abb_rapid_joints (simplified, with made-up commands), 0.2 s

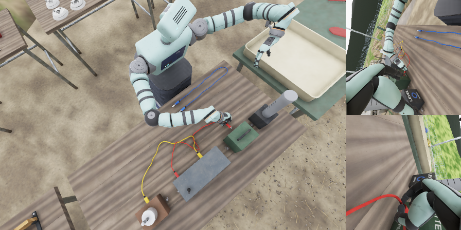R joints 97 45 -69 84 98 -55 -19, 663 -9 44, 44 -3 -90, 8 100 0, 0, tips 14 30 91, 16 45 92, 6 37 56. L joints 87 87 -33 92 154 -103 -29, 548 298 251, 34 0 -94, 0 100 0, 81, tips 13 10 103, 18 -89 104, 3 -90 105. Torso joints 111. Base. Camera 736 -359 944, -33 15 -93, 61 78 -10
T_ROB_R: MoveAbsJ [97.2,45.1,-68.8,83.7,97.9,-54.6,-19.4], v10, fine, tool0;
T_ROB_R: g_MoveTo 0.0;
T_ROB_R: Set_thumb [13.9,30.0,90.5];
T_ROB_R: Set_index [16.0,45.0,92.4];
T_ROB_R: Set_middle [5.6,36.8,55.5];
T_ROB_L: MoveAbsJ [87.1,87.1,-32.6,91.5,154.3,-102.6,-28.5], v10, fine, tool0;
T_ROB_L: g_MoveTo 80.6;
T_ROB_L: Set_thumb [12.7,10.3,103.3];
T_ROB_L: Set_index [17.8,-89.0,104.3];
T_ROB_L: Set_middle [3.4,-89.5,105.2];
Set_torso [111.3];
Set_base [0.0,0.0,0.0];

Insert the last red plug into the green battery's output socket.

T_ROB_R: MoveAbsJ [97.6,44.5,-68.9,81.4,98.8,-55.3,-18.9], v50, fine, tool0;
T_ROB_R: Set_thumb [15.2,33.4,89.4];
T_ROB_R: Set_index [16.6,41.3,90.1];
T_ROB_R: Set_middle [5.6,37.0,54.9];
Set_base [0.0,0.1,0.0];
